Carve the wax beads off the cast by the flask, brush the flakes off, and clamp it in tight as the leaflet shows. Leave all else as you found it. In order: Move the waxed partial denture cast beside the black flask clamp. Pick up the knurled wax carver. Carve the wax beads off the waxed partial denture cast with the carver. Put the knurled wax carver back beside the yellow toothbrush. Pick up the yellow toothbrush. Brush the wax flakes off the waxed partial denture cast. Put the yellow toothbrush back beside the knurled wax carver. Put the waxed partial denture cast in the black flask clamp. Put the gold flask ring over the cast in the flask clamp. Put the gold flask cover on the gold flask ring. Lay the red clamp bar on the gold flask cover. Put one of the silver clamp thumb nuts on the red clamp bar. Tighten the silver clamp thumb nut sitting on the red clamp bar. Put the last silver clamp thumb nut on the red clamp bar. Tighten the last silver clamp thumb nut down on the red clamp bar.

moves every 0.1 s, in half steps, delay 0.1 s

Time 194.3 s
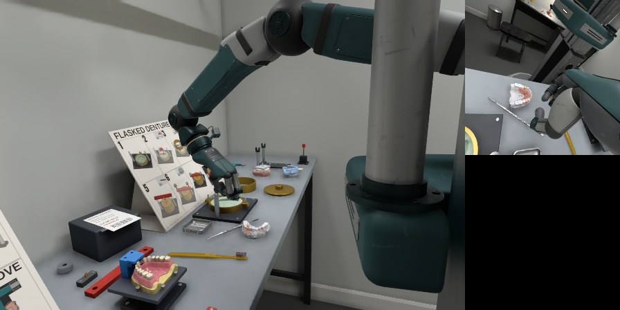C512 R494570429512599509561500421008t517530606i518563607m506543575e526479393

R500556500
R500528500
hold
R502500500500500500500
hold
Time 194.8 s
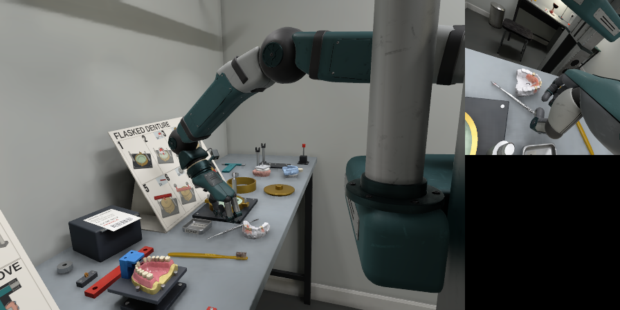C512 R494581429512599509562500421008t517530606i518563607m506543575e525484394

hold
R500514502
R502528502
R502532502
R502526500
R502522500
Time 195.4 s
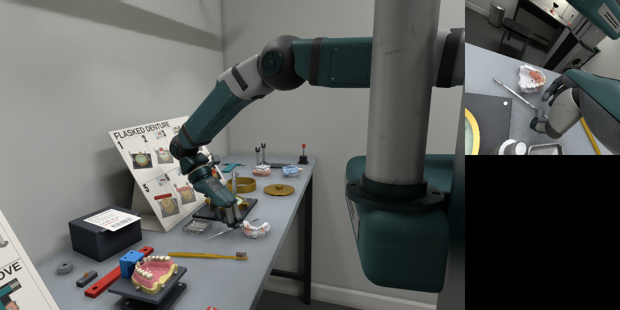C512 R494586429512599509562500421008t517530606i518563607m506543575e525489395

R502518500
R500510500
R500504500
hold
hold
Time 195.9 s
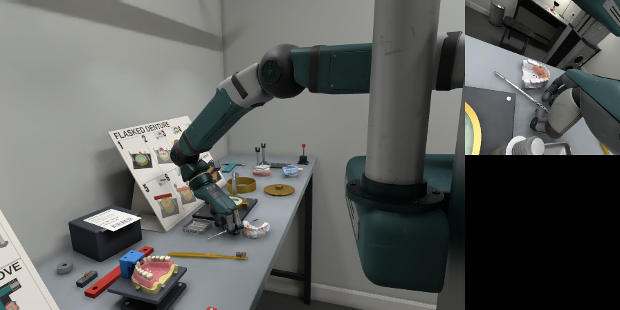C512 R494589429512599509562500421008t517530606i518563607m506543575e525491395

Rt500505500i500495500
hold
Ri500495500
Ri500495500
Rt500501500i500495500
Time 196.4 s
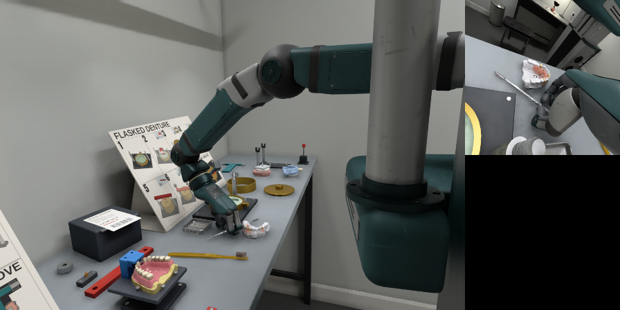C512 R494589429512599509562500421000t517535606i518558608m506543574e525491395

Rt500502500i500495500
Rt500502500i501495500
Rt500503500
Rt500500499i500499499m500500499
Rt500502498i500497497m500500497
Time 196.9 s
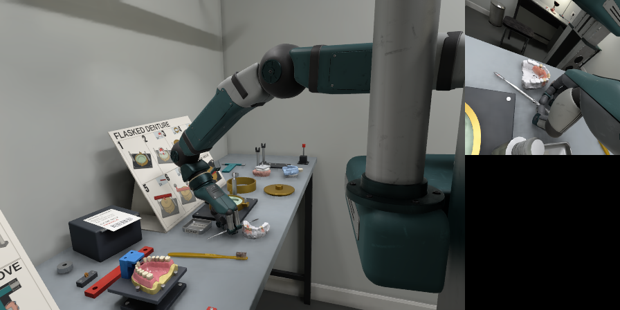C512 R494589429512599509562500421000t517536607i519553609m506543574e525491395

Rt501502498
Rt501504498i501496498m500500497
Rm500500497
Rm500500497
Rm500500497
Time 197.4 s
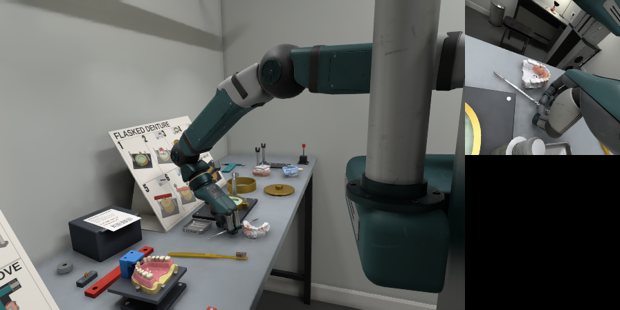C512 R494589429512599509562500421000t518536606i519553608m507543569e525491395

hold
Rt500504499m500500497
Rt500505498
Rt501507496i501493496m500501498
Rt501509496i501492495m500501498
Rm500501498
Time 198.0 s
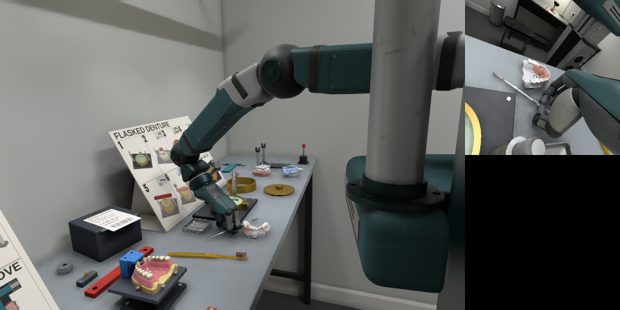C512 R494589429512599509562500421000t518537606i519553608m507544565e525491395

hold
hold
R500492500m500500499
R500486500
R502480500
